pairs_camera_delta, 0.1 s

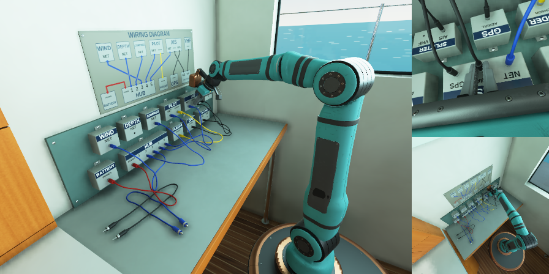R -51 -189 1159, -52 56 64, -51 40 -76, 11. Camera 531, -4 -90 -44

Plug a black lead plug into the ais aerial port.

position x=+0 y=+1 z=+0 rotation rx=+0.2 ry=-0.2 rz=+0.4 grip=+12
